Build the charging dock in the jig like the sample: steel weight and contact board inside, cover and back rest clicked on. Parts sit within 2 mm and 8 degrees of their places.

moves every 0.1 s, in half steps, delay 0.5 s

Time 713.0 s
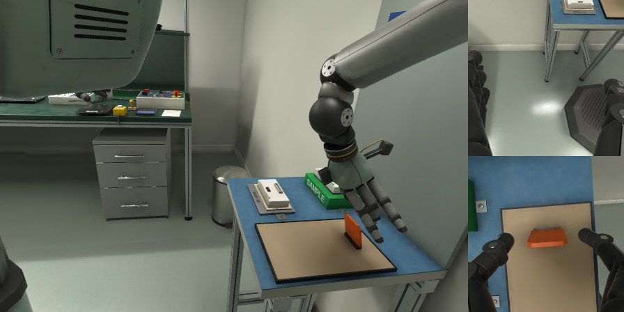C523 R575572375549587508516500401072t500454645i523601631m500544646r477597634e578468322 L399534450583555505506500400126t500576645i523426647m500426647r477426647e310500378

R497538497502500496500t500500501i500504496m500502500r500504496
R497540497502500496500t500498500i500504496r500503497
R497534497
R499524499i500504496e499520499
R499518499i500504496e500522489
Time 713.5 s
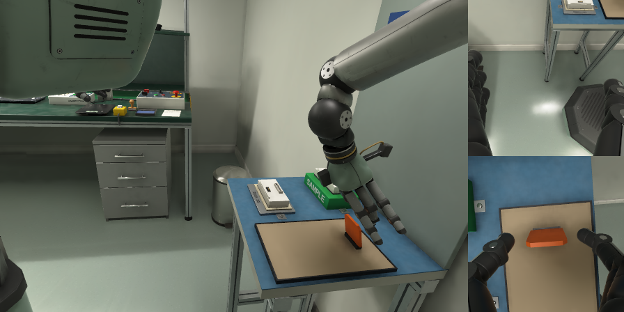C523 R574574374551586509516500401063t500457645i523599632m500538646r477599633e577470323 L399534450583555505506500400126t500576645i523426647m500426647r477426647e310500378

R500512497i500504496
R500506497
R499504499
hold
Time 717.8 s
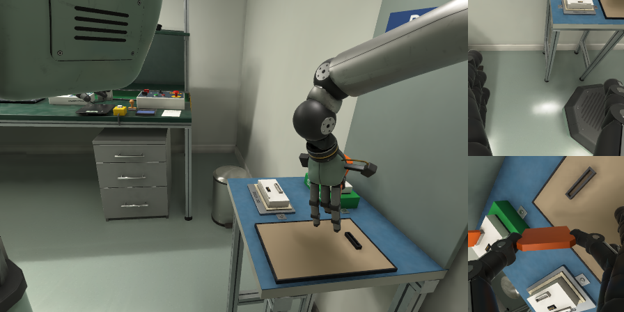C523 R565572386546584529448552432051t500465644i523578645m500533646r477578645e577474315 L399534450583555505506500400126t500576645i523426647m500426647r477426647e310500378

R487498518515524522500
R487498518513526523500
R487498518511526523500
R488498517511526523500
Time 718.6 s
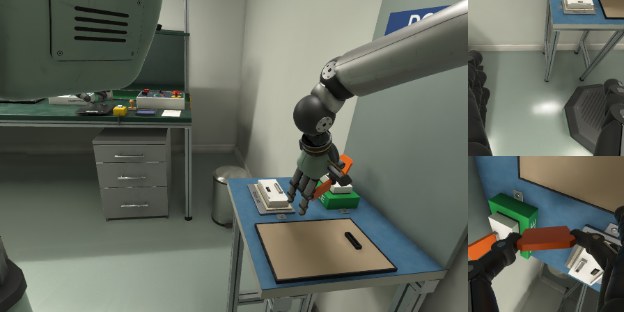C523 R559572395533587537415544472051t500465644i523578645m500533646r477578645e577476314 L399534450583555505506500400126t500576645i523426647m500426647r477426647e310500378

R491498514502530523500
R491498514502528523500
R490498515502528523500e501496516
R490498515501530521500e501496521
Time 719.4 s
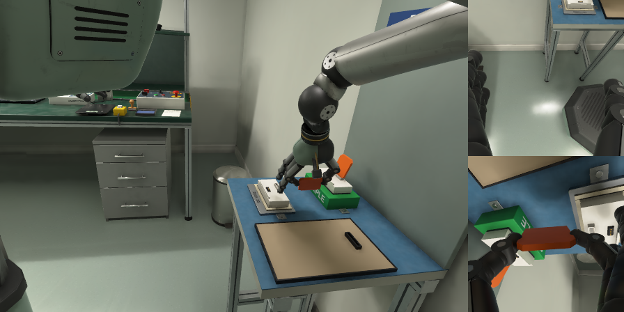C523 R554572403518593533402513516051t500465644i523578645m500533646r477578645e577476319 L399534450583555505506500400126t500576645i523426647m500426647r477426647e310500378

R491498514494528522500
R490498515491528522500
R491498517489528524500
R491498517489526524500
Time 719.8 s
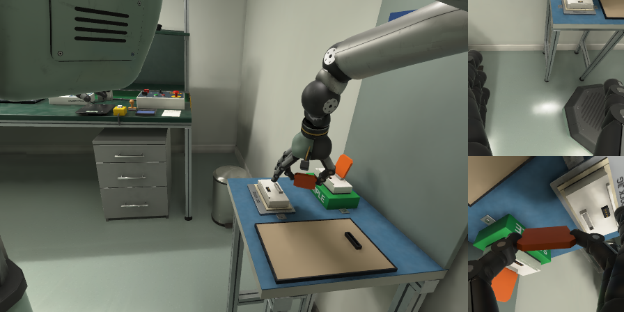C523 R552572406509595529408497538051t500465644i523578645m500533646r477578645e577477324 L399534450583555505506500400126t500576645i523426647m500426647r477426647e310500378

R491498517489526524500
R491498514487526521500
R492498515484526521500
R492500515482526522500
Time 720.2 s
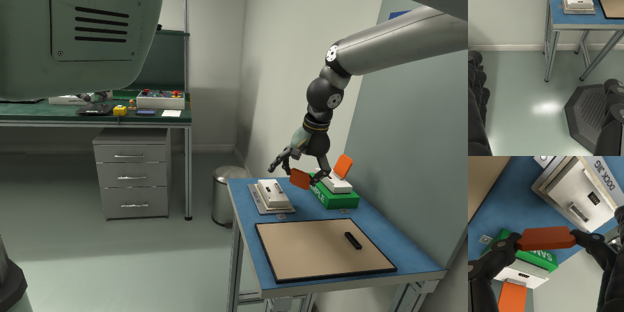C523 R550572410497598522419485557051t500465644i523578645m500533646r477578645e576478329 L399534450583555505506500400126t500576645i523426647m500426647r477426647e310500378

R491500517484524521500
R491500517482524519500
R492500515480524519500e483502549
R491498514478524518500e481494553
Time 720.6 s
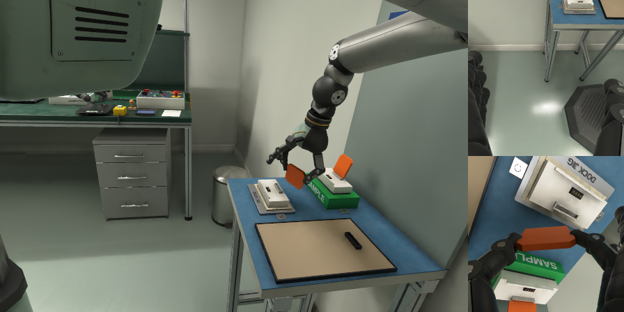C523 R548571414484598514436479574051t500465644i523578645m500533646r477578645e574479336 L399534450583555505506500400126t500576645i523426647m500426647r477426647e310500378

R491498514478524515500e480486552
R494498514480524516500e480484552
R495500513481522515500e478488550
R495500510485518514500e480492538
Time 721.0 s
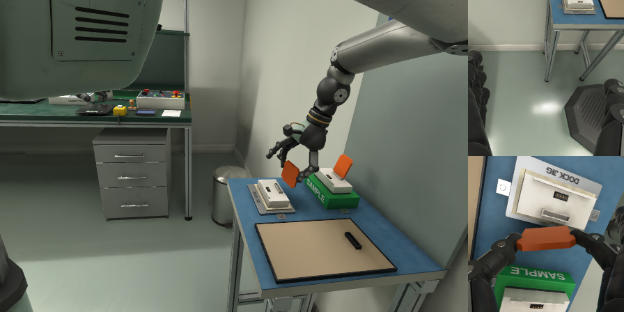C523 R545572417471595505454481587051t500465644i523578645m500533646r477578645e571480345 L399534450583555505506500400126t500576645i523426647m500426647r477426647e310500378

R496500507490516510500e486496529
R498502504491510505500e485500522
R500506500494506503500
R499506499
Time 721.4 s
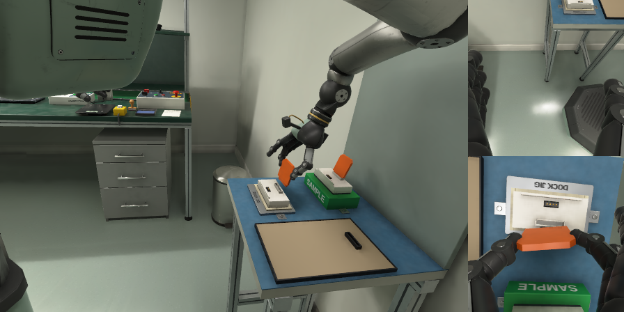C523 R544572421459591497473491596051t500465644i523578645m500533646r477578645e567478356 L399534450583555505506500400126t500576645i523426647m500426647r477426647e310500378

R500504497
hold
R500500497
hold
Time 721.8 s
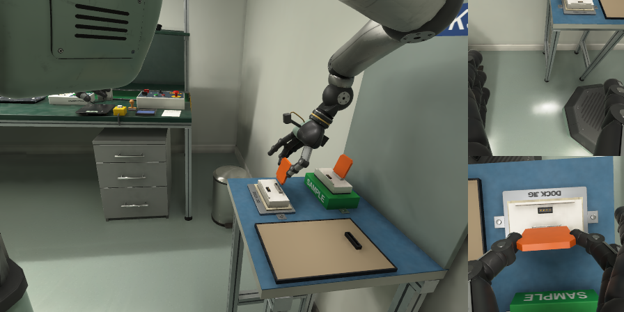C523 R543572422453588493482498598051t500465644i523578645m500533646r477578645e565478360 L399534450583555505506500400126t500576645i523426647m500426647r477426647e310501378

hold
R500504497500500503500
R502508496501500504500
R502510496
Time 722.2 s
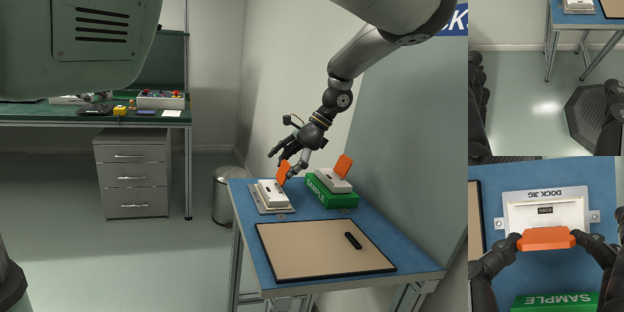C523 R543573422452588493483498599051t500465644i523578645m500533646r477578645e564478361 L399534450583555505506500400126t500576645i523426647m500426647r477426647e310501378

R501510499501500501500
R500508497
R500506497
R500504497
R499504499
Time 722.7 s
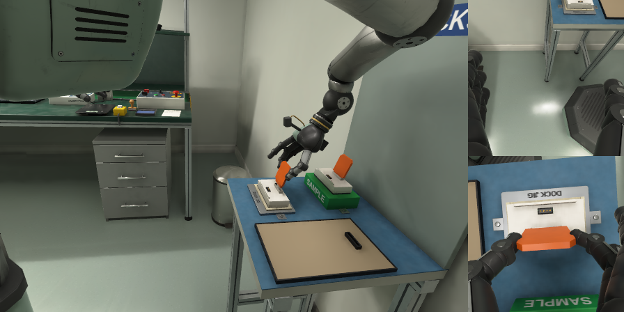C523 R543575422451587494483498599051t500465644i523578645m500533646r477578645e564479361 L399534450583555505506500400126t500576645i523426647m500426647r477426647e310501378

R499504499
R500506497
R500506497
R500504497
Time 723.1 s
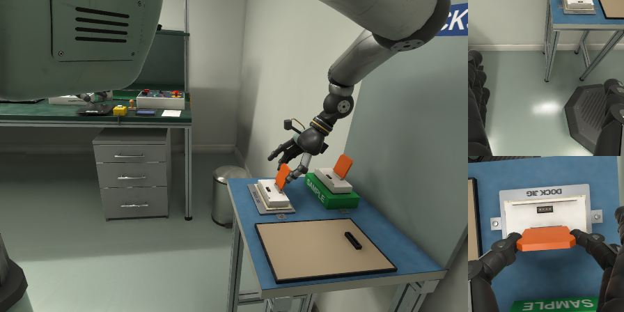C523 R543577422450587494483498599051t500465644i523578645m500533646r477578645e563480361 L399534450583555505506500400126t500576645i523426647m500426647r477426647e310501378

hold
R500502497
hold
hold
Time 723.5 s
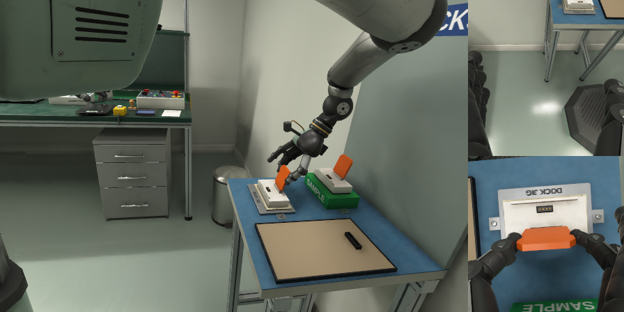C523 R543578422450587494483498599051t500465644i523578645m500533646r477578645e563481362 L399534450583555505506500400126t500576645i523426647m500426647r477426647e310501378

R497506497
R494512497
R494516497
R494520497
R492524497
R490526495
hold
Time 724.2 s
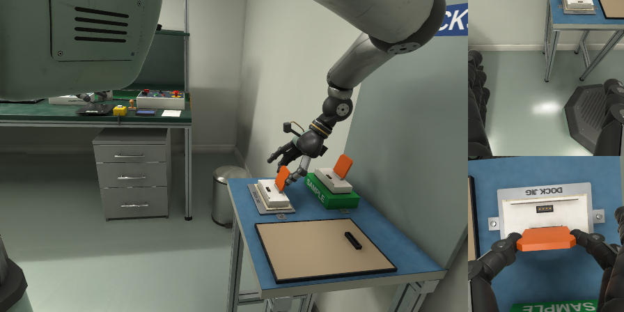C523 R543579422450587494484497599050t500465644i523578645m500533646r477578645e563481362 L399534450583555505506500400126t500576645i523426647m500426647r477426647e310500378

hold
R495514494
R497506497
R499500496
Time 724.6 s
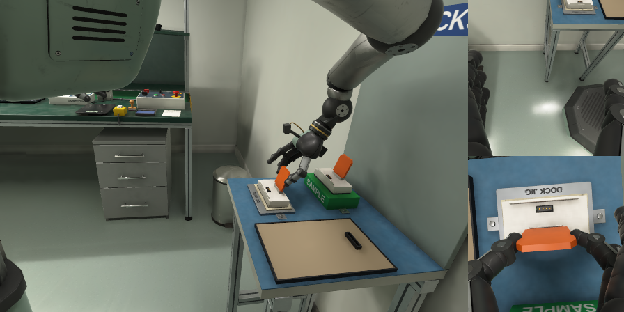C523 R543580422450587494484497599050t500465644i523578645m500533645r477578645e562482363 L399534450583555505506500400126t500576645i523426647m500426647r477426647e310500378

R500496497
R502494496
R500494497
R500494497
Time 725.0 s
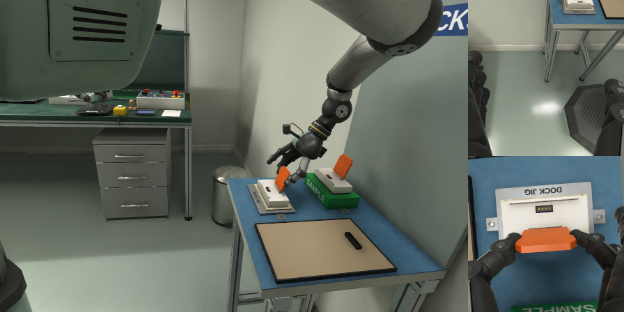C523 R543580422450587494484497599050t500465644i523578645m500533645r477578645e562482363 L399534450583555505506500400126t500576645i523426647m500426647r477426647e310501378

R500494497
hold
R500496497
R500496497
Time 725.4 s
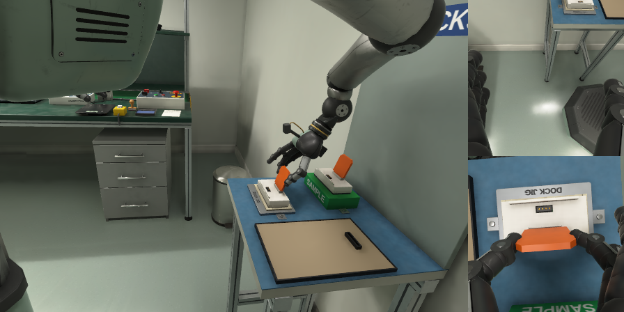C523 R543579422450587494484497599051t500465644i523578645m500533645r477578645e563482362 L399534450583555505506500400126t500576645i523426647m500426647r477426647e310501378

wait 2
R500498497
R500500497
R500502497
R500502497
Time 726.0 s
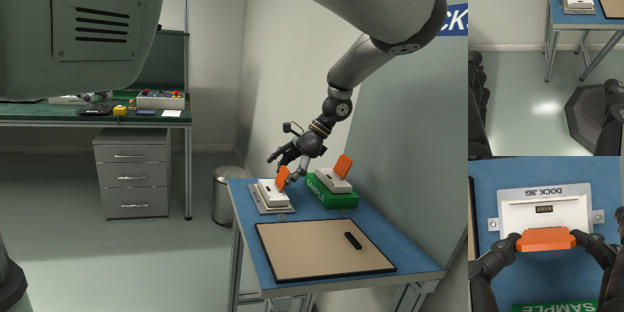C523 R543579422450587494484497599051t500465644i523578645m500533645r477578645e563481362 L399534450583555505506500400126t500576645i523426647m500426647r477426647e310501378

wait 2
Rt500530491m500457483
Rt500510498m500484497
Rt500499500m500500501
R500496497
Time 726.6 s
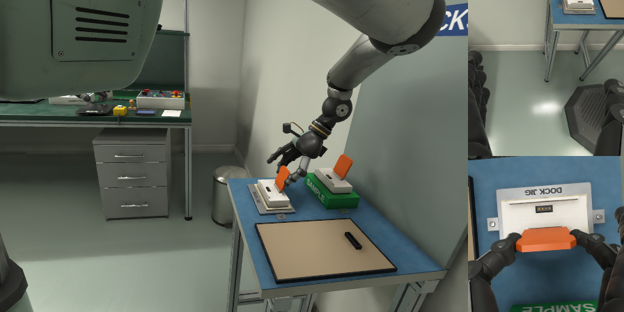C523 R543579422450587494484497599051t500465644i523578645m500533646r477578645e563482362 L399534450583555505506500400126t500576645i523426647m500426647r477426647e310501378

Rm500500499
R500496497t500500499
Rt500498500m500502500
Rt500493500i500508496m500506500r500508496
Rt500490501i500514492m500510501r500514492
Rt500493501i500514492m500507500r500515491
Ri500513491m500503500r500513491
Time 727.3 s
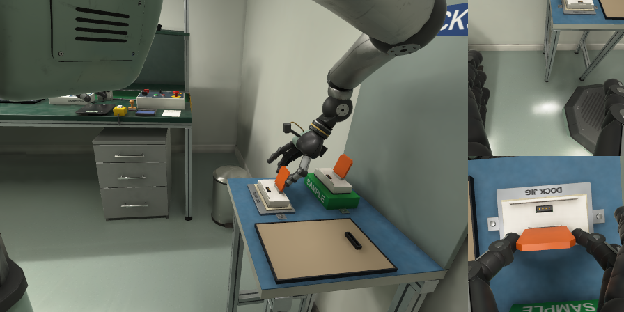C523 R543579422450587494484497599056t500462644i523578645m500536646r477578645e563482362 L399534450583555505506500400126t500576645i523426647m500426647r477426647e310501378

R500496497t500499500i500512491r500512491
R500488497r500509493
R500474497i500506495
R499456496
R496444490e516460485
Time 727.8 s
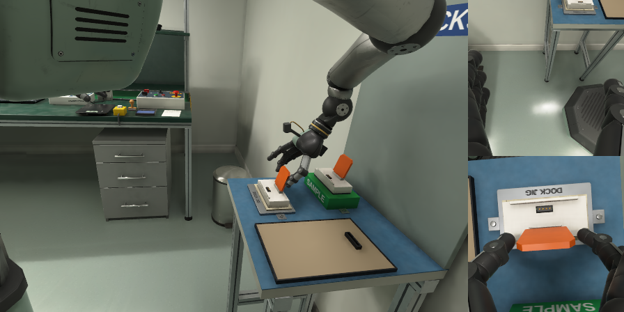C523 R543579422450587494483497599072t500454645i523591638m500544646r477591638e563481362 L399534450583555505506500400126t500576645i523426647m500426647r477426647e310501378

R488438470r500501499e528452463
R478438450e535462440
R471446437e533474430
R468454434
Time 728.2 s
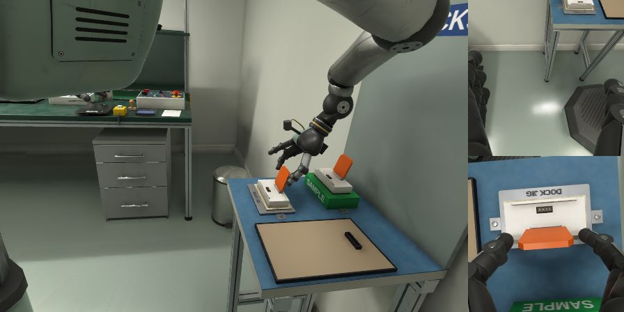C523 R543575422450587494483497599072t500454645i523601630m500544646r477601630e565479360 L399534450583555505506500400126t500576645i523426647m500426647r477426647e310501378

R474464443
R479470454
R484480468
R489486480
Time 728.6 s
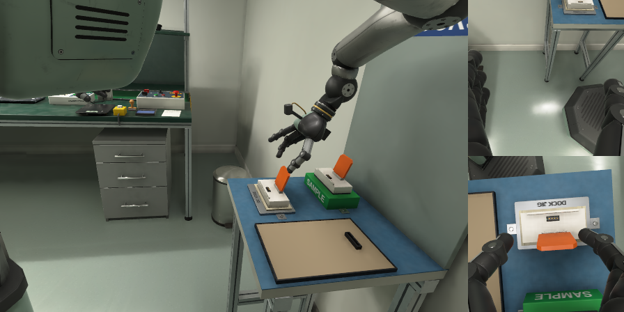C523 R539562415451587494484497599072t500454645i523602629m500544646r477602629e572470348 L399534450583555505506500400126t500576645i523426647m500426647r477426647e310500378

R495492489499500501500
hold
hold
hold
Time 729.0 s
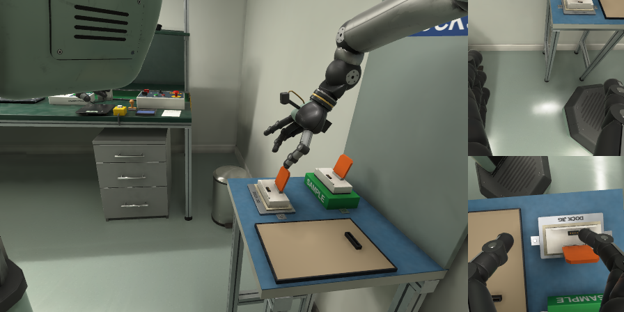C523 R534555404451587494484497599072t500454645i523602629m500544646r477602629e575468337 L399534450583555505506500400126t500576645i523426647m500426647r477426647e310500378

hold
hold
hold
hold
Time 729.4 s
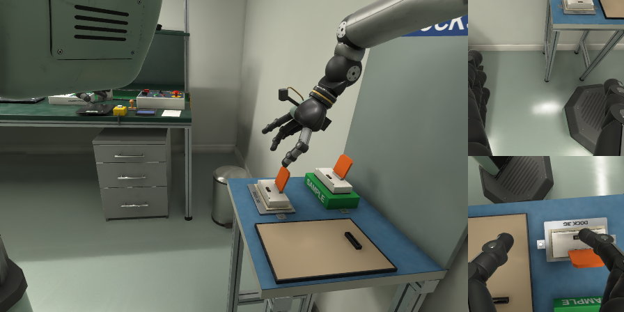C523 R533554402450587494484498599072t500454645i523602629m500544646r477602629e576468336 L399534450583555505506500400126t500576645i523426647m500426647r477426647e310500378

hold
hold
hold
hold
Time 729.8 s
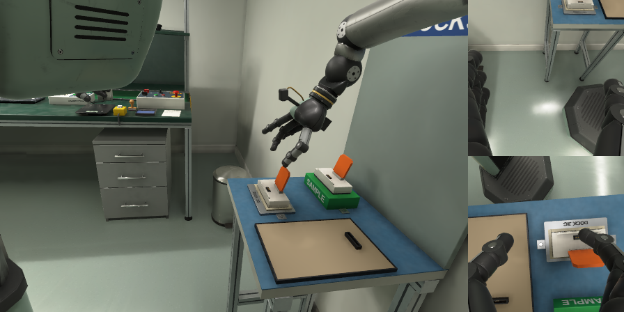C523 R533554402450587494484498599072t500454645i523602629m500544646r477602629e576468336 L399534450583555505506500400126t500576645i523426647m500426647r477426647e310500378

hold
hold
hold
hold
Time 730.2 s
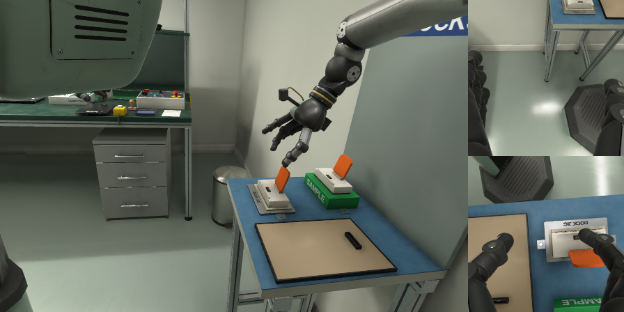C523 R533554402450587494484498599072t500454645i523602629m500544646r477602629e576468336 L399534450583555505506500400126t500576645i523426647m500426647r477426647e310500378

done
